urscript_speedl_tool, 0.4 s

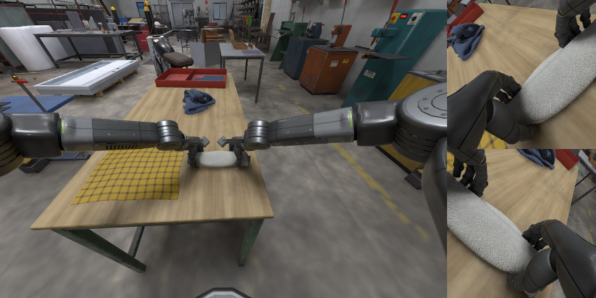R 49 448 438, -7 100 -1, -23 -1 97, 55, tips 15 12 125, 21 85 126, 4 80 125, -13 80 122, -28 73 109. L -108 448 438, 7 100 0, -22 1 -98, 52, tips 15 -13 124, 21 -80 126, 4 -80 126, -13 -76 121, -27 -73 109. Base. Camera 1270, 0 67 74, 100 0 0

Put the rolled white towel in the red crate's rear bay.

speedl(in_tool([0.001, 0.001, -0.009, 0.01, 0.00, 0.00]), a=5) # right
rq_move(143) # right
set_thumb([0.000, 0.013, 0.000]) # right
set_index([0.000, -0.013, 0.000]) # right
set_middle([0.000, -0.016, 0.000]) # right
set_ring([0.000, -0.016, 0.000]) # right
set_little([0.000, -0.017, 0.000]) # right
speedl(in_tool([0.000, 0.000, -0.009, -0.02, 0.01, 0.00]), a=5) # left
rq_move(156) # left
set_thumb([0.000, -0.014, 0.000]) # left
set_index([0.000, 0.017, 0.000]) # left
set_middle([0.000, 0.015, 0.000]) # left
set_ring([0.000, 0.014, 0.000]) # left
set_little([0.000, 0.016, 0.000]) # left
set_base([0.000, 0.000, 0.000])
